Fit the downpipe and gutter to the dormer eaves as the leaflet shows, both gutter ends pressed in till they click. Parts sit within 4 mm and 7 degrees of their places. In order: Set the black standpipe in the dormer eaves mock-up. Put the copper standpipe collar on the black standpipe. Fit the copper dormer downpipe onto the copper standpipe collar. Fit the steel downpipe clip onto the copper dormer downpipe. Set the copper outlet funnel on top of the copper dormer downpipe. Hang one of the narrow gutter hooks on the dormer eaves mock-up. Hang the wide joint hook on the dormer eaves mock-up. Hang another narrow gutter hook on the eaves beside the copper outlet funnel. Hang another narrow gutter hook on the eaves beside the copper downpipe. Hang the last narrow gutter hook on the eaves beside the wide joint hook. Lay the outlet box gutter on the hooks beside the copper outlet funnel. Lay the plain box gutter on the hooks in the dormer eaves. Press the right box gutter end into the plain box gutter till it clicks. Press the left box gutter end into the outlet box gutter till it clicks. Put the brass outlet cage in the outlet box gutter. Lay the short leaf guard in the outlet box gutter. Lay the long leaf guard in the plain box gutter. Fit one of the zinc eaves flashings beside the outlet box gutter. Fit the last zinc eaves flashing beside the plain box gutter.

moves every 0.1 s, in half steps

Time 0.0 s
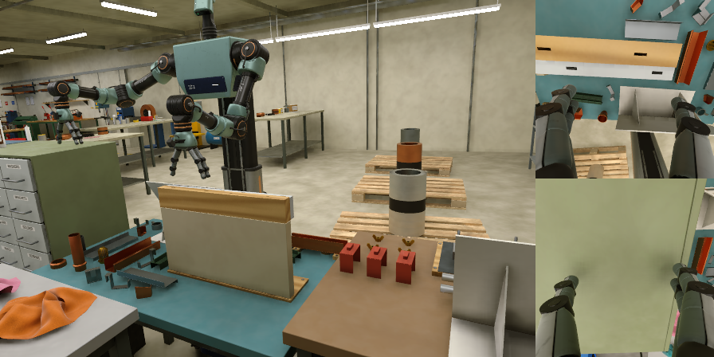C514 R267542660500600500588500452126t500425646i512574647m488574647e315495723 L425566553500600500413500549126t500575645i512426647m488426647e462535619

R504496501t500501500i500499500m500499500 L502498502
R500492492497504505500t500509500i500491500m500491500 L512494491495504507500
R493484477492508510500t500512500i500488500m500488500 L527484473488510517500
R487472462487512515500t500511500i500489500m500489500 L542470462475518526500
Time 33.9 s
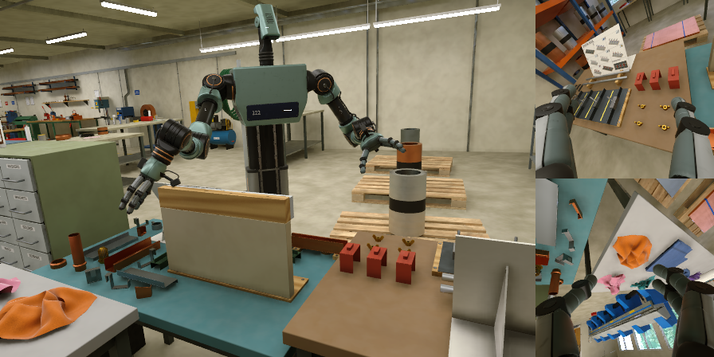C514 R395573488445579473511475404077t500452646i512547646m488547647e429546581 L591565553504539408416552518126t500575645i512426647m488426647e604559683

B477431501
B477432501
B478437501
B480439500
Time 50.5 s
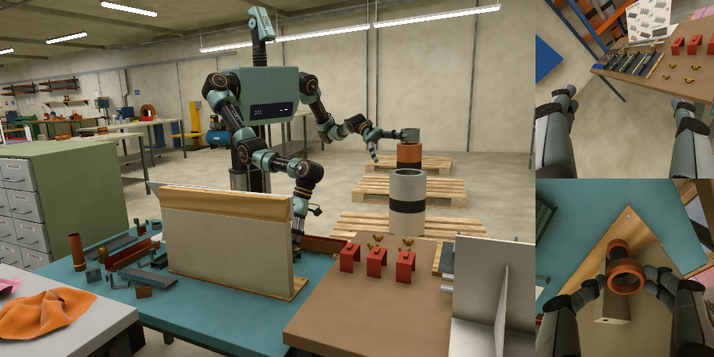C514 R506621517463591481529492405049t500467645i512532646m488534646e481556591 L619565603538539416415551486126t500575645i512426647m488426647e579559728

R450538509506506508500
R468524496
R484508493
hold
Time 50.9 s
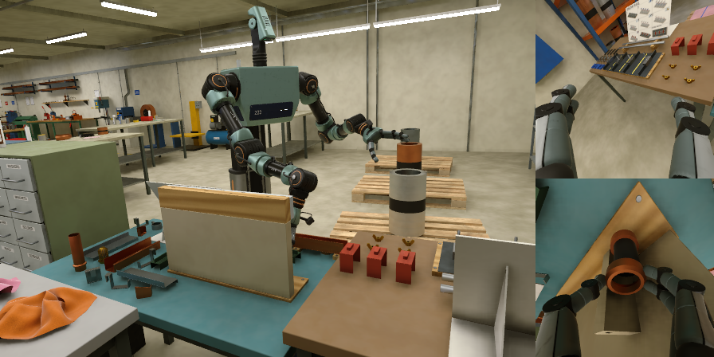C514 R500625517460590484527495404049t500467645i512532646m488534646e477557590 L619565603538539416415551486126t500575645i512426647m488426647e579559728

hold
hold
hold
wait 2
R500504497497498500500
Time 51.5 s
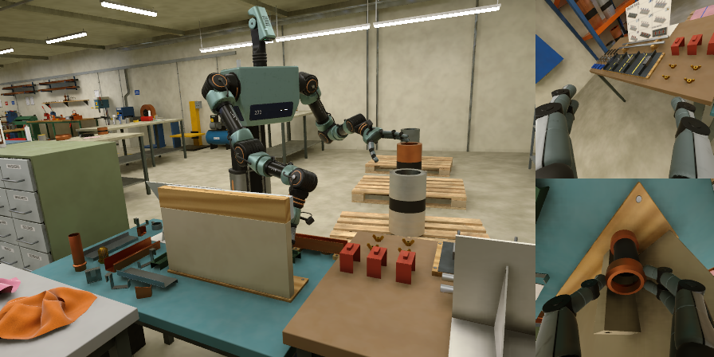C514 R500625517460590484527495404049t500467645i512532646m488534646e477557590 L619565603538539416415551486126t500575645i512426647m488426647e579559728

R500512494
R500514497497498500500
R499510498
R496506501
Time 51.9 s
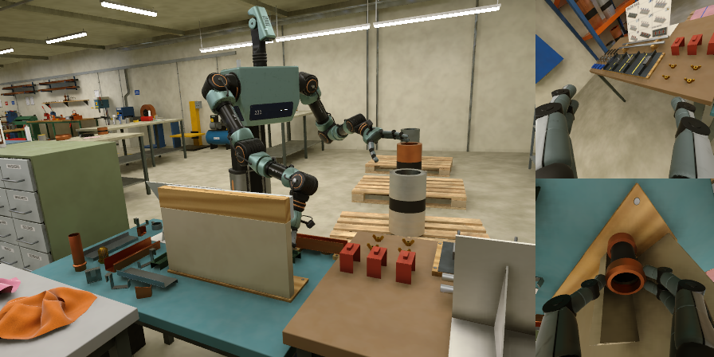C514 R500628516460590482529493404049t500467645i512532646m488534646e478557589 L619565603538539416415551486126t500575645i512426647m488426647e579559728

R493502498
R493502498502500499500
R494500500502500496500
R494500500503500492500
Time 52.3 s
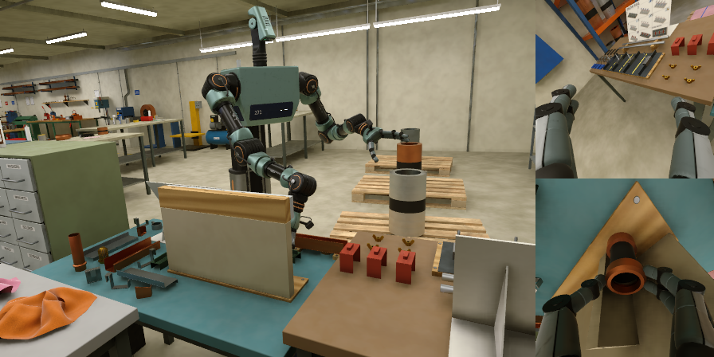C514 R499629515462591483528494404049t500467645i512532646m488534646e477556589 L619565603538539416415551486126t500575645i512426647m488426647e579559728

R494500500505500490500
R496500498506500492500
R497502500505500493500
R497504500505500490500
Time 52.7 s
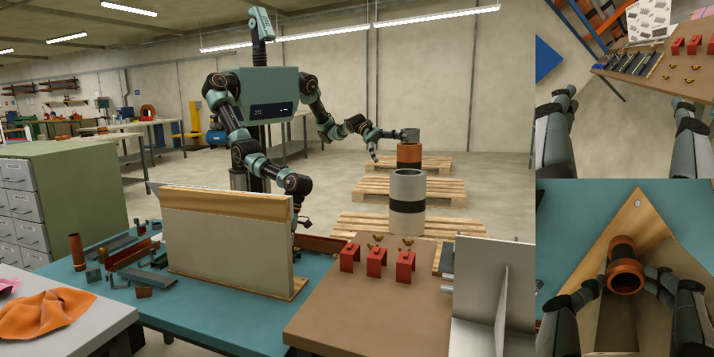C514 R499630515467593486528496404049t500467645i512532646m488534646e475557588 L619565603538539416415551486126t500575645i512426647m488426647e579559728

R496504501505500488500
R497502500505500488500
R497502500505500490500
R498502501
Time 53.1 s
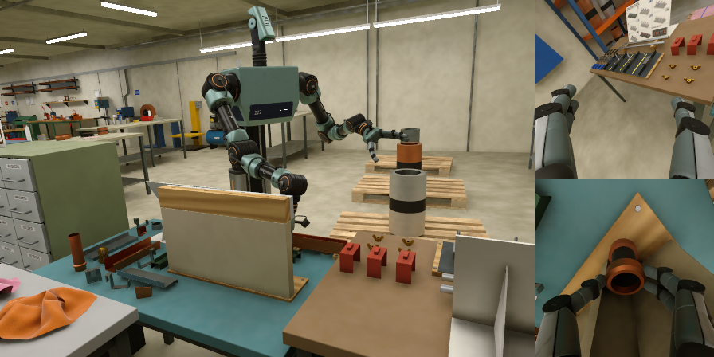C514 R499630515474596490528497404049t500467645i512532646m488534646e472557587 L619565603538539416415552486126t500575645i512426647m488426647e579559728

R498502501
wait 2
Rt500513497i500489497m500489498
Rt500499500i500499500m500499500
Rt500499500i500501500m500501500
Rt500498500i500503500m500503500
Rt500497500i500504500m500504500
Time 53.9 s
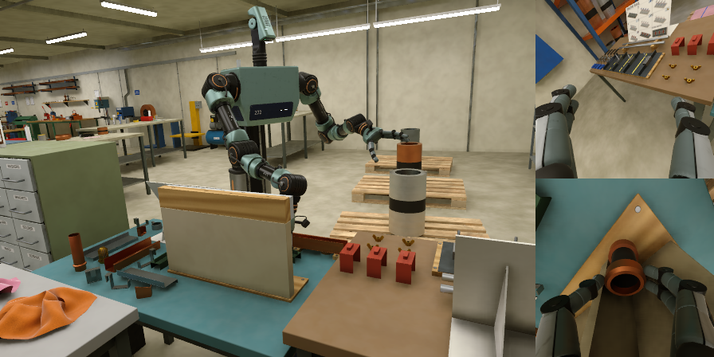C514 R499631515475596490528497404053t500464645i512534646m488536646e472557587 L619565603538539416415551486126t500575645i512426647m488426647e579559728

Rt500493500i500510500m500508500
Rt500491500m500508500
Rm500506500
hold
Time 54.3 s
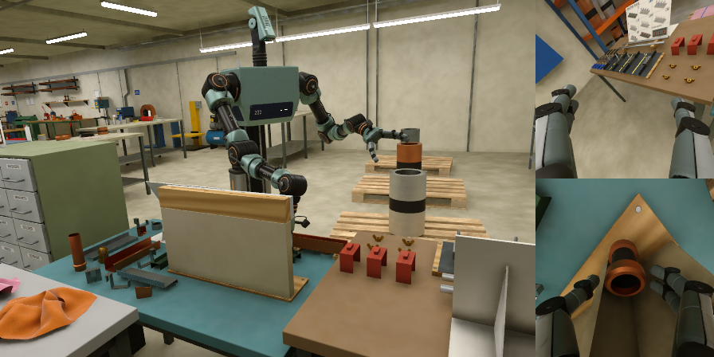C514 R499631515474596490528497404071t500455645i512543646m488544646e472558587 L619565603538539416415552486126t500575645i512426647m488426647e579559728

hold
R501488504
R509472511
R516456515
R517448517
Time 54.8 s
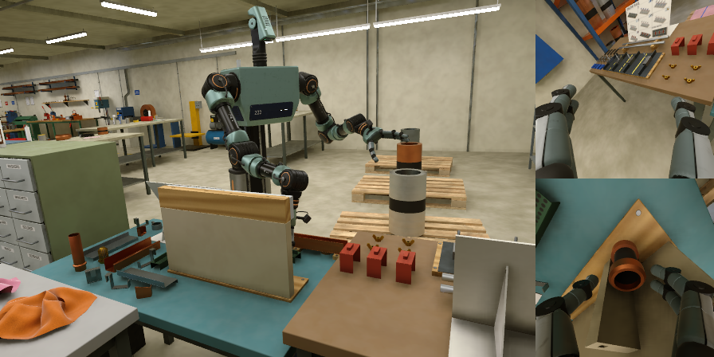C514 R501626517475596490528497404072t500454645i512543646m488544646e472559589 L619565603538539416415552486126t500575645i512426647m488426647e579559728

R516454515
R512466511
R505482506
hold
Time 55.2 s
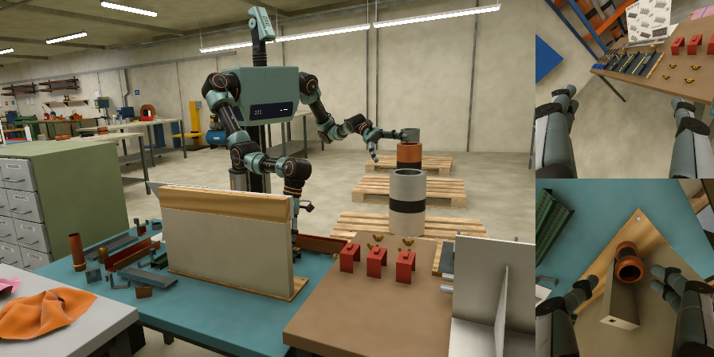C514 R504619519475596490528497404072t500454645i512543646m488544646e474559591 L619565603538539416415551486126t500575645i512426647m488426647e579559728

hold
hold
hold
R512482505499498496500t500505500i500496500m500496500
R529462509495494491500t500506500i500495500m500495500
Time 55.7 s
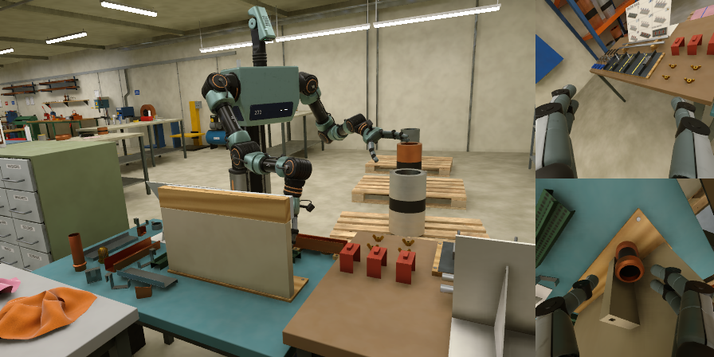C514 R505618519475596490528497404071t500455645i512543646m488544646e474559591 L619565603538539416415551486126t500575645i512426647m488426647e579559728

R547440515491490484500m500495500
R554424517489486481500
R555410506483480480500t500511499i500492499m500492499
R548404488477476485500t500503500i500497500m500497500
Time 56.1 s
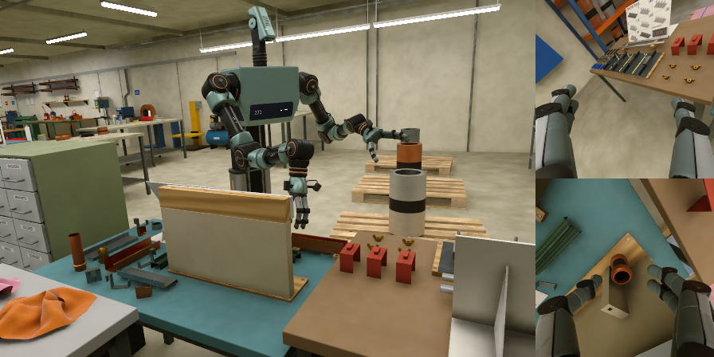C514 R516603521489597479537485408059t500462645i512538646m488538646e477561597 L619565603538539416415551486126t500575645i512426647m488426647e579559728

R529410460473478496500t500499500i500500501m500500501
R514412436472482508500t500495501i500503501m500502501
R498412433478490511500
R492404444481496508500
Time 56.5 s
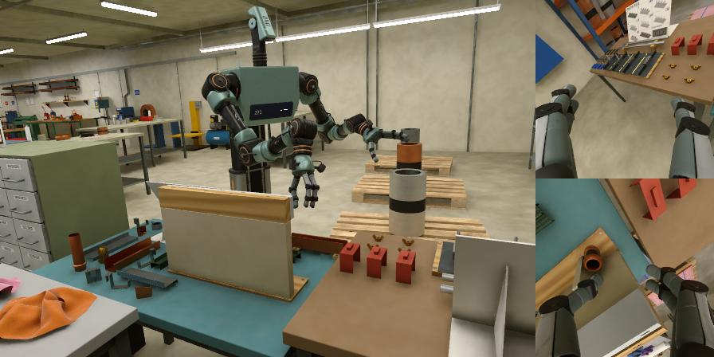C514 R520584510491592461549470418059t500461645i512537647m488538647e482557594 L619565603538539416415551486126t500575645i512426647m488426647e579559728

R486396456481502506500
R482390463481506503500
R472394455480508498500
R462414443478510495500
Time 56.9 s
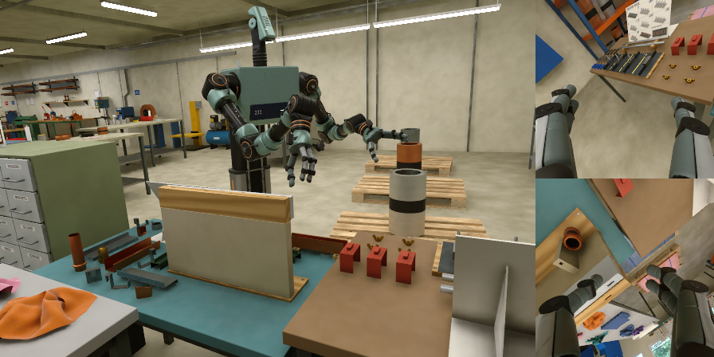C514 R517563501488586450547460421059t500461645i512538647m488538647e484551587 L619565603538539416415551486126t500575645i512426647m488426647e579559728

R454450421475508495500
R450490408476504497500
R446518406477502498500
R450530417480502498500
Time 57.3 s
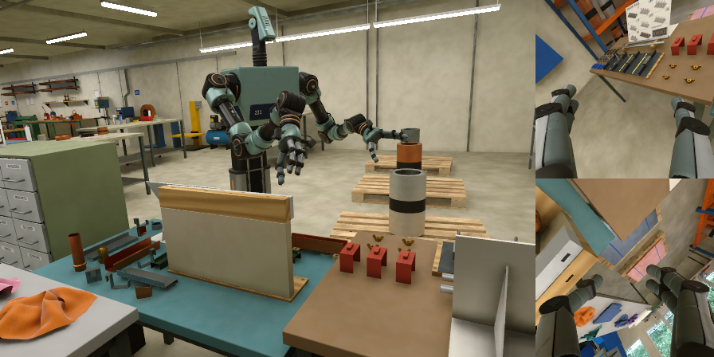C514 R507558482488576437543446427059t500461645i512538647m488538647e476549579 L619565603538539416415551486126t500575645i512426647m488426647e579559728

R458532436486500499500
R467524455489500499500
R477516473493500498500
R486512483496500498500
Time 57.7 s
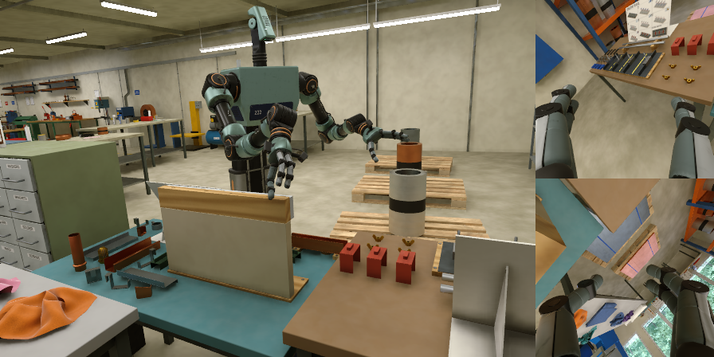C514 R500563471488571431542441431059t500461645i512538647m488538647e469550576 L619565603538539416415552486126t500575645i512426647m488426647e579559728

R492504491
hold
hold
hold
B500499497
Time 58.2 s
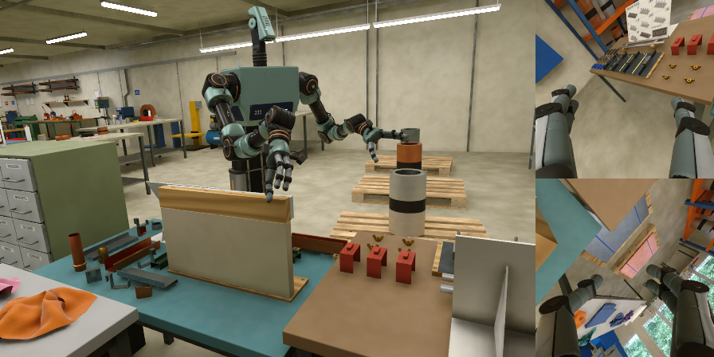C514 R500564470488571431542440432059t500461645i512538647m488538647e468550575 L619565603538539416415551486126t500575645i512426647m488426647e579559728

B498496489
B496490477
B494484464
B492480453
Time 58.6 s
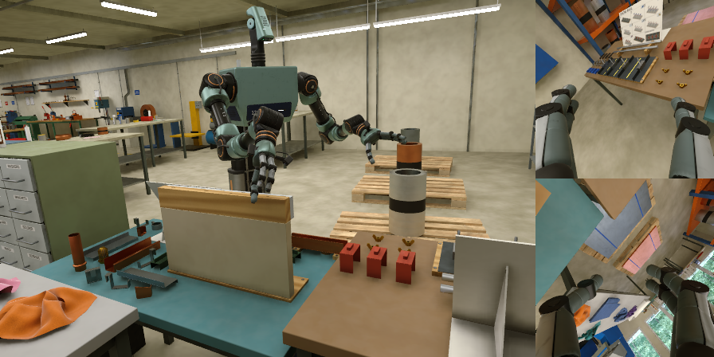C514 R489564469485571431539440430059t500461645i512538647m488538647e459550576 L614565597534539414415551490126t500575645i512426647m488426647e578559722

B490476442
B489473435
B487469427
B486468423
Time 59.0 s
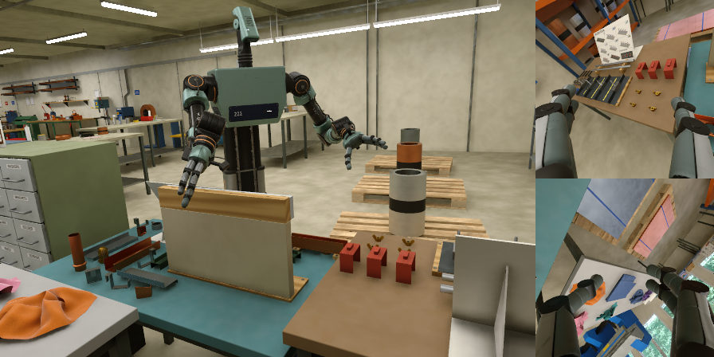C514 R434564471472571436524440424059t500461645i512538647m488538647e429550581 L582565571516539409414551507126t500575645i512426647m488426647e573559702

B486467421
B485467418
B485467419
B486469423
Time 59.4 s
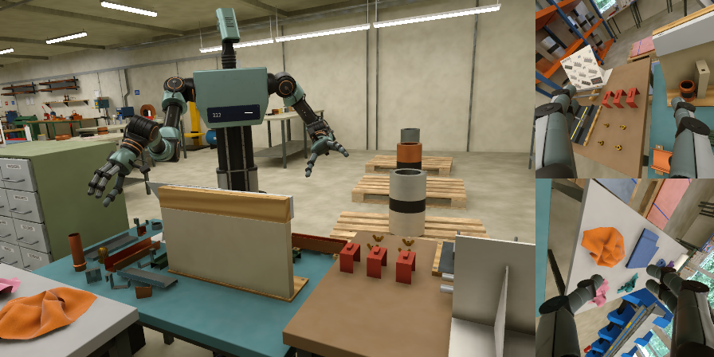C514 R373564486458571444506440420059t500461645i512538647m488538647e393550595 L540565550495539408418552526126t500575645i512426647m488426647e562559680

B488471430
B489474437
R503496503499500502500 B491478447
B493482457
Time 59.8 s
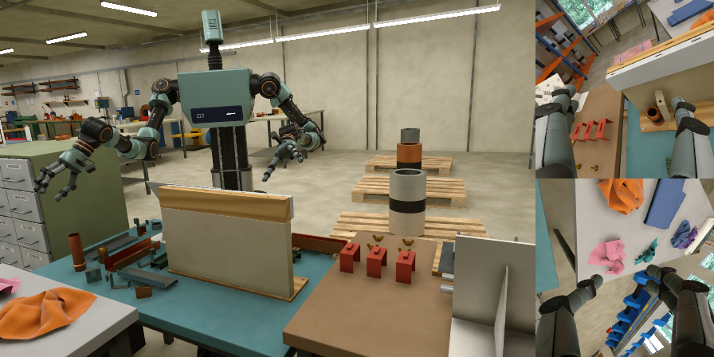C514 R327564509448571452491440421059t500461645i512538647m488538647e368550612 L503564541478539411425552541126t500575645i512426647m488426647e549559664

B495487469
B497492480
hold
hold
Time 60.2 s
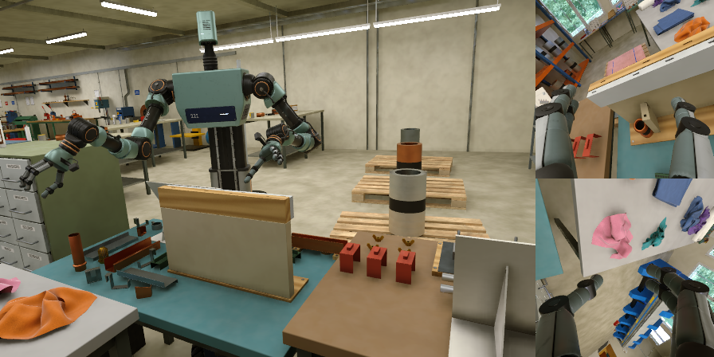C514 R312564519445571456486440421059t500461645i512538647m488538647e360550618 L490564539472539412428552546126t500575645i512426647m488426647e544559659

hold
hold
hold
hold
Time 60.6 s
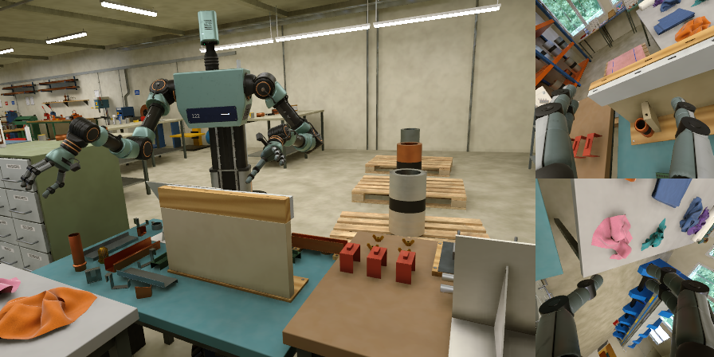C514 R314564519445571456486440421059t500461645i512538647m488538647e360550618 L492565539472539412427551546126t500575645i512426647m488426647e544559659

hold
hold
hold
R500516518506502499500
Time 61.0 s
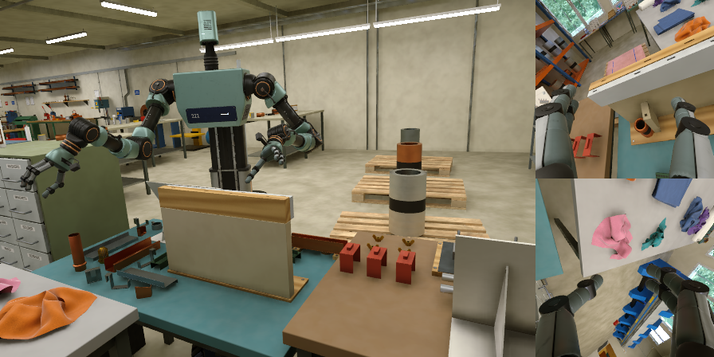C514 R314564519445571456486440421059t500461645i512538647m488538647e360550618 L491565539472539412427552546126t500575645i512426647m488426647e544559659

R497538538514502498500
R494562558523504495500
R493572566529506494500
R494580574533506492500
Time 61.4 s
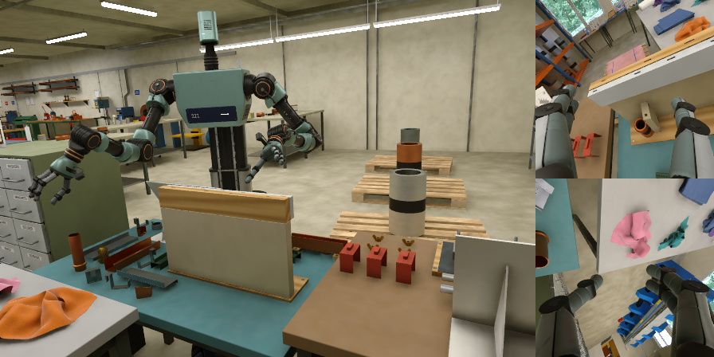C514 R313576529446578468482453414059t500461645i512538647m488538647e360553622 L491565539472539412427552546126t500575645i512426647m488426647e544559659

R494580576535506493500
R495582578535506493500
R496580576533504492500
R494582576532502490500
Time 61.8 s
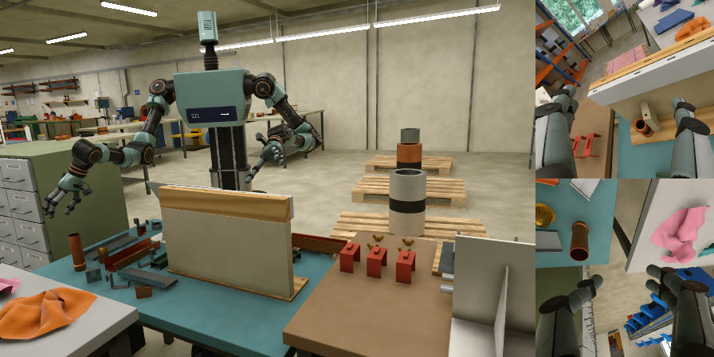C514 R312593545449586490477476406059t500461645i512538647m488538647e358557627 L491565539472539412427551546126t500575645i512426647m488426647e544559659

R492582574530502490500
R493570566525502493500
R496558556521502495500
R496540542517502496500
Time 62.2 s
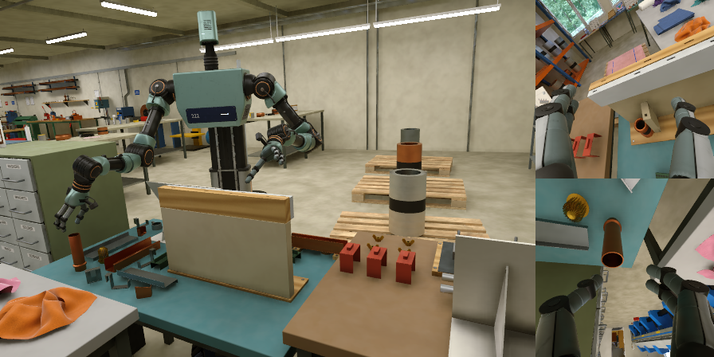C514 R310608559454588507475495403059t500461645i512538647m488538647e357559632 L491565539472539412427552546126t500575645i512426647m488426647e544559659

R498524528510500497500
R498510514
hold
hold
